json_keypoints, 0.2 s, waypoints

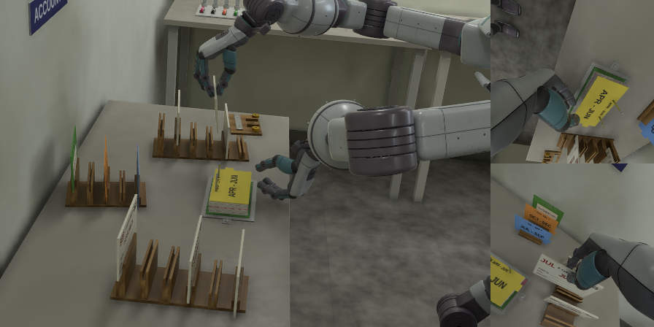R 820 -250 217, -3 1 -100, 99 10 -3, 0, tips 21 49 152, 34 67 154, 6 68 154. L 673 -60 69, 77 -57 -29, 30 -9 95, 22, tips 21 -37 153, 29 -79 155, 6 -80 154. Base. Camera 710 1671 907, 1 -91 -42, -100 -5 8
{"right": {"points": [823.8, -251.8, 337.2, 810.0, -251.1, 217.6, 829.9, -249.1, 216.9], "thumb": [20.6, 49.0, 152.4], "index": [33.9, 67.2, 154.5], "middle": [5.6, 67.9, 153.6]}, "left": {"points": [581.2, 8.6, 104.6, 679.5, -61.9, 89.4, 666.9, -58.0, 49.1], "thumb": [21.4, -36.7, 152.9], "index": [29.5, -79.4, 154.7], "middle": [5.6, -79.7, 154.5]}, "base": [0.0, 0.0, 0.000]}

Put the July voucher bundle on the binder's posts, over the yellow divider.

{"right": {"points": [842.3, -203.2, 337.9, 807.2, -203.4, 222.8, 826.6, -201.8, 218.6], "thumb": [26.3, 84.3, 135.3], "index": [29.8, 49.3, 146.7], "middle": [6.9, 52.1, 145.1]}, "left": {"points": [584.4, 10.8, 102.3, 683.7, -59.7, 106.0, 678.8, -56.2, 64.2], "thumb": [21.4, -36.8, 152.9], "index": [29.5, -79.0, 154.3], "middle": [5.6, -79.6, 154.5]}, "base": [0.1, 0.1, 0.000]}
